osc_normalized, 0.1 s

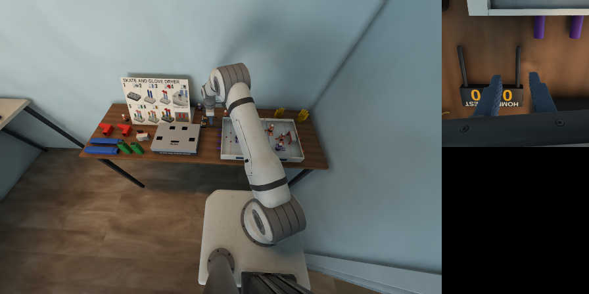R 662 249 851, 0 0 -100, -100 -8 0, 34. Base. Head 3 58. Camera -8 153 1584, 53 2 -85, 5 -100 0

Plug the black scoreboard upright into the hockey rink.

[0.015, 0.020, 0.020, 0.000, 0.000, 0.179, -0.06, 0.000, 0.000, 0.000, 0.000, 0.000]
